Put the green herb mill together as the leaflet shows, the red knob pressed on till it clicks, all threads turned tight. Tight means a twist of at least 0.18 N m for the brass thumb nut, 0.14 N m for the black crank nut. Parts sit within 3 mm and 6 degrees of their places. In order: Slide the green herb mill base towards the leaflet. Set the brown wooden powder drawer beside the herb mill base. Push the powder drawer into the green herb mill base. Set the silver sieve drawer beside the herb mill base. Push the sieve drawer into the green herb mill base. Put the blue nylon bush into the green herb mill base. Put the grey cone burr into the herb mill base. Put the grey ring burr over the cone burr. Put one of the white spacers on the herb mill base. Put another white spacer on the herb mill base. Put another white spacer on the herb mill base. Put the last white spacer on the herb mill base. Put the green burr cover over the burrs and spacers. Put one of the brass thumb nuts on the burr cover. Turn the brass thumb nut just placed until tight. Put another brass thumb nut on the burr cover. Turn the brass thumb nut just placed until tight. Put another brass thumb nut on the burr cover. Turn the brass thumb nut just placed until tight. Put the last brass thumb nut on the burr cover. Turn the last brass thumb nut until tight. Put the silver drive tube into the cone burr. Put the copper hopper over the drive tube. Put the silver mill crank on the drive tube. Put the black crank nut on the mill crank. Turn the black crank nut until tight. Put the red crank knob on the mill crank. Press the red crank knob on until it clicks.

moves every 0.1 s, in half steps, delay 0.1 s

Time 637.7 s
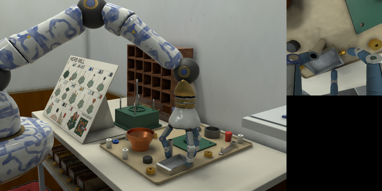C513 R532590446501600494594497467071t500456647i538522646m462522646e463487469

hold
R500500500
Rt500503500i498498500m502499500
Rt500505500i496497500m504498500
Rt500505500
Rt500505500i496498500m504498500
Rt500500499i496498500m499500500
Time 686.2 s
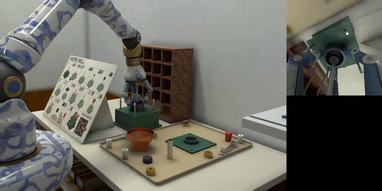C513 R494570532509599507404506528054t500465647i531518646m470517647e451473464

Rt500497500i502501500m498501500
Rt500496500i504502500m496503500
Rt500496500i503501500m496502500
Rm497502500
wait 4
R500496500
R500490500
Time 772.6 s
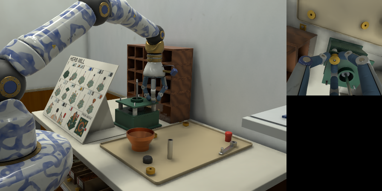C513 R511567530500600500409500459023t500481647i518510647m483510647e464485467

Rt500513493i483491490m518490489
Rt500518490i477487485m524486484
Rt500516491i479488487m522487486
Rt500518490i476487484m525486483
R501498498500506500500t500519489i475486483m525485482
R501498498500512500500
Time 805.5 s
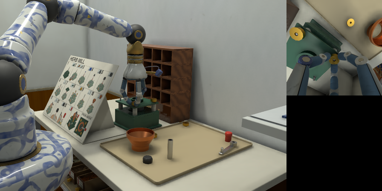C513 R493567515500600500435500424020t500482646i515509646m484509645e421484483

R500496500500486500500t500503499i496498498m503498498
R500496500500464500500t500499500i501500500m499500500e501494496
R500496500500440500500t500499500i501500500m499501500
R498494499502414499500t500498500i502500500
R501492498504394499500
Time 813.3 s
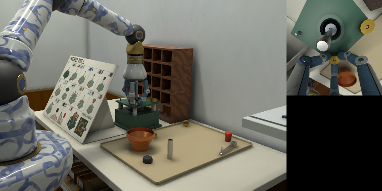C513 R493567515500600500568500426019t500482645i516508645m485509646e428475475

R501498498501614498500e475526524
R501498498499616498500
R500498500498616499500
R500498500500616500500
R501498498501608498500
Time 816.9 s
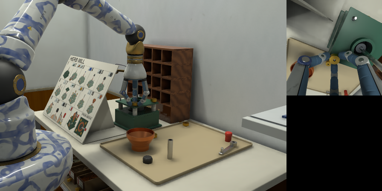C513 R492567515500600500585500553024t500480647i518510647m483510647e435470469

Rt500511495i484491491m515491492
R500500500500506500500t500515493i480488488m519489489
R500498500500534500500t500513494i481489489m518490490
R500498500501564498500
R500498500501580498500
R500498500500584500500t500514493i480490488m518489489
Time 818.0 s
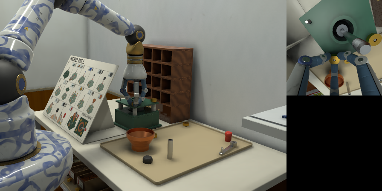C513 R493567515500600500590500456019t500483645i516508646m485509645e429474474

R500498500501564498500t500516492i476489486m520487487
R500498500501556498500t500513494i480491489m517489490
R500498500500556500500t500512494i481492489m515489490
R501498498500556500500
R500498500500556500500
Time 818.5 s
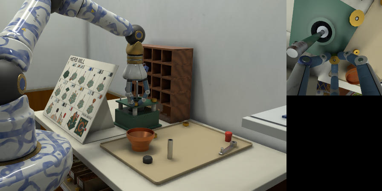C513 R492567515500600500550500414019t500482645i516508646m486510645e426477477

R500498500500554500500e488516513
R500498500500554500500t500515492i477492487m517486488
R500498500501554498500t500517491i474491485m519484486
R501498498500554500500t500519490i472490483m521482484
R501498498500542500500
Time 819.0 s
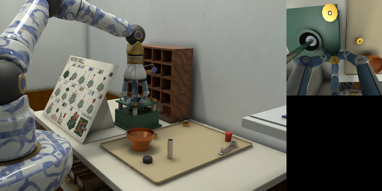C513 R492567515500600500503500400019t500483645i517507646m486510645e423480480

R500498500498528499500i471491483
R500496500498520499500m520481484
R501498498500518500500
R501498498500518500500
R501496498500520500500i471493483m519480484
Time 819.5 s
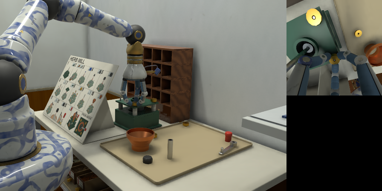C513 R492567515500600500477500403019t500483645i517506646m487511645e422482481

R500496500500520500500
R500500500500498500500
hold
R501498498i470494483m519479484
hold
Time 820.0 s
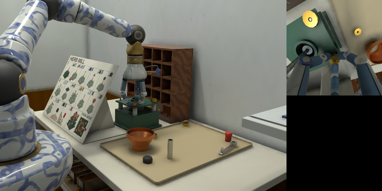C513 R493567515500600500472500404019t500483645i516507646m486510645e422482482

hold
Rt501516492i474493486m518482487
R500496500t500507497i489497495m508492495
Rt500499500i501500500m500501500
R501492498500500500500m499500500
R506474493500494500500t500499500i501501500m499500500
R512458487500480500500t500499499m499500499
R523470475500452500500i501501500
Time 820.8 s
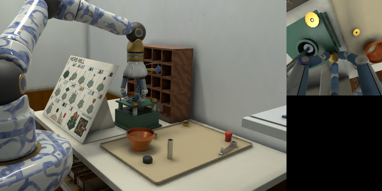C513 R493563514500600500475500403023t500480646i518508646m484511646e422481481

R534494466499424502500t500499500i502502500m497500500
R542508458499412502500t500498501i502503500m497500501
R545512456500408500500m497500501e541486480
R542514458500408500500t500498501e540488482
R538520460500410500500e541490480
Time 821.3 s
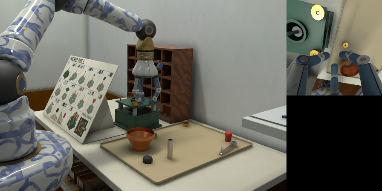C513 R503563505500600500544500410028t500478646i520511646m481511646e431475475

R535528464500420500500e540494482
R529536468500432500500e536502489
R520542480500460500500
R511542490
R503530495500498500500
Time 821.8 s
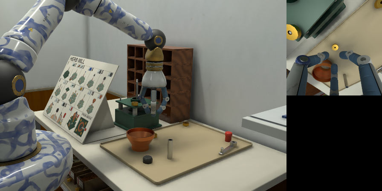C513 R510572498500600500585500447029t500477646i520511646m481511646e441475472

R501516498
R500508500
hold
hold
hold
R501522498t500498500i502502500m498501500
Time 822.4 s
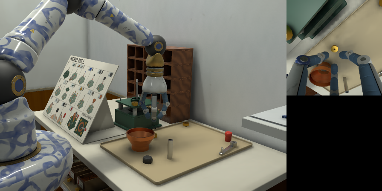C513 R511575497500600500585500447029t500477646i520511646m481511646e442477473

R501544498
R502558499
R501558498
R501550498
R500540500
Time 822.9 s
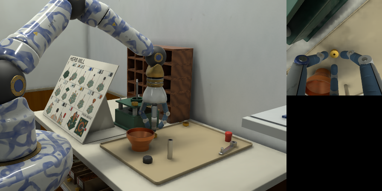C513 R511586497500600500585500447034t500475646i522513646m479512646e445481475

R500522500
hold
hold
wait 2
Rt500502500i498499500m501499500
Rt500504500i496498500m503498500
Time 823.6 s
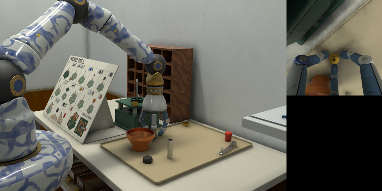C513 R511591497500600500585500447034t500475646i522513646m479512646e446484477

Rt500504500
Rt500504500i496498500m503498500
Rt500503500i496498500m503498500
Rt500509496i488493494m512493494
Rt500522488i474484482m527485482
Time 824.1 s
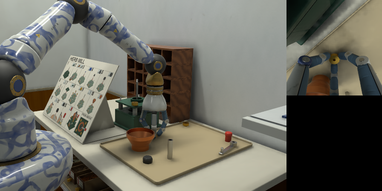C513 R511591497500600500585500447023t500481646i517510646m483510646e446484476

Rt500523487i473484480m528484480
R498494499t500521488i474486482m526485482
R498472501t500521488
R494442507i473486482m525484482
R483416518t500522488i473485481m526484482e464464486
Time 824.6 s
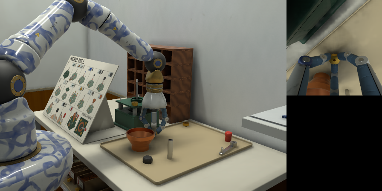C513 R511588497500600500585500447019t500483645i515508645m485509645e446482476

R469400529t500522487i472485480m527483480e452460485
R461392539500498500500t500525485i469483477m530482477e451458481
R459388543t500527483i467482473m532480474e454462477
R459388545e460468479
R458394549499496502500e467476483
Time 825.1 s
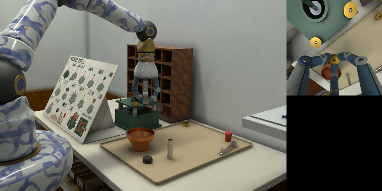C513 R502561506501600500585500448018t500483645i515509645m485509645e434472471

R458400555499474502500
R459412561499450502500
R455442567500430500500
R450478571500418500500t500527482i467481473m533480473
R445526568499414502500
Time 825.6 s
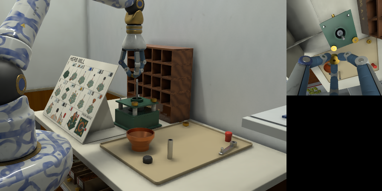C513 R490540521501600500599500484018t500483645i515509645m485509645e429467468

R443564559499418502500
R451582545499432502500t500528482i466480471m534479471
R463580531502448501500t500529481i465480470m535479469e489522524
R481564516502472501500
R492544506
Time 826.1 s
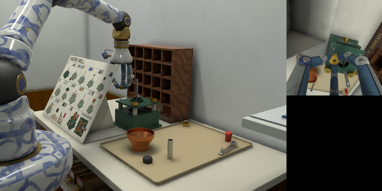C513 R478556534500600500590500544018t500484644i515509645m485509645e428472473

R500526500500500500500
R501514498500500500500
R500506500
hold
hold
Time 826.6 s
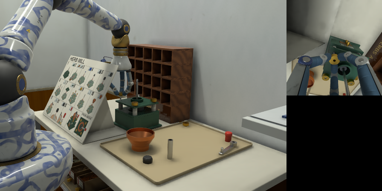C513 R477562534500600500589500545018t500484644i515509645m485509645e427474475

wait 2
R497502497
R497508497
R496510499
R500510500
R500512500
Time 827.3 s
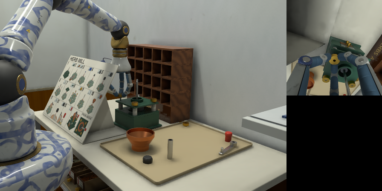C513 R477563534500600500589500545018t500484644i515509645m485509645e427474475

R500512500
R500512500
R500510500
hold
R500500500
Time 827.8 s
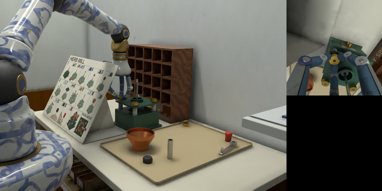C513 R477566534500600500590500545018t500484644i514509645m485509645e427475476

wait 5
R500500500500532500500
R500500500500568500500
R500500500500592500500
R500500500501600498500
R498500499501604498500
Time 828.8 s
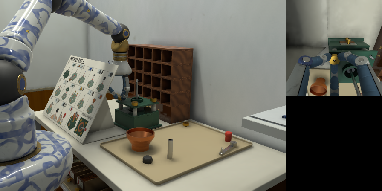C513 R477566534500600500600500506018t500484644i515509645m485509645e425477477

R498500499501606498500e475516516
R500500500500606500500
R498500499500604500500
R498500499501606498500
R498500499501606498500e476522514
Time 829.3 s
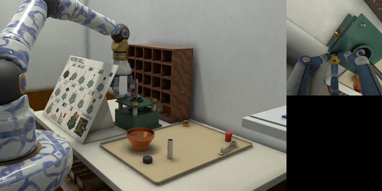C513 R477566534500600500564500423018t500484644i515509645m485509645e420481481

R498500499501606498500
R498500499500606500500
R498500499500606500500
R498498499500598500500
R498498499500564500500
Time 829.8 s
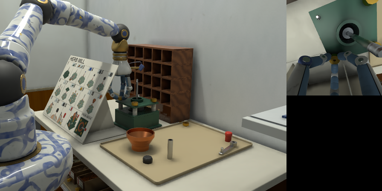C513 R477566534500600500474500403018t500484645i516508645m486510644e416486484

Rm533477470
R498500499500504500500
hold
Rt500522487i471485479m527482479
R498500501500494500500t500508497i489494495m510493495
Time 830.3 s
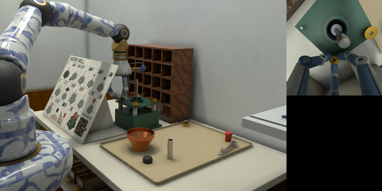C513 R477566534500600500448500415018t500483645i515508645m486509644e415487485

R498498501500484500500t500499500i500500501m500501500
R498498499500462500500t500499500i501500500m499501500e499496498
R498498499500440500500i500500499
R498496499499418498500
R500492500499404498500t500501499
